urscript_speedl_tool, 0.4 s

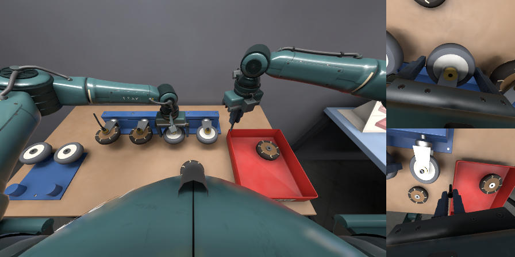R 154 344 332, 0 100 0, 94 0 33, 12. L -86 464 358, 0 100 0, -100 0 -1, 110. Base. Head 0 50. Camera 546, 0 77 64, 100 0 0

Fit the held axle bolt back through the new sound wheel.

speedl(in_tool([0.025, -0.052, 0.001, 0.00, 0.00, 0.00]), a=5) # right
rq_move(255) # right
speedl(in_tool([0.001, 0.023, -0.127, 0.00, 0.00, 0.13]), a=5) # left
rq_move(93) # left
set_base([0.000, 0.000, 0.000])
set_head([0.00, 0.00])
